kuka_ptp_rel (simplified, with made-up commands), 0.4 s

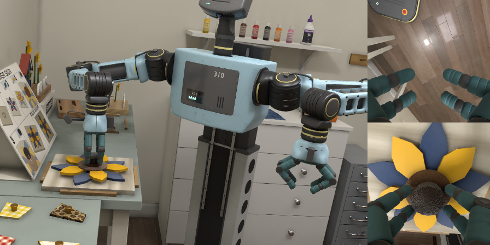R joints 63 55 -66 119 -102 99 12, 410 -197 913, -1 0 -100, -67 -74 0, 48, tips 18 -32 131, 19 32 131, -19 32 131, -19 -32 131. L joints 66 109 -64 134 -82 87 131, 301 394 971, 0 0 -100, -26 97 0, 34, tips 18 25 109, 19 -25 110, -19 -25 110, -19 25 109. Torso joints 677. Base. Camera 1260 605 1355, -83 -49 -26, -53 84 12

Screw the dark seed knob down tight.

R: PTP_REL {A1 1.62, A2 0.63, A3 -1.68, A4 0.13, A5 0.93, A6 -1.10, A7 -47.55}
R: GRIP(47.7)
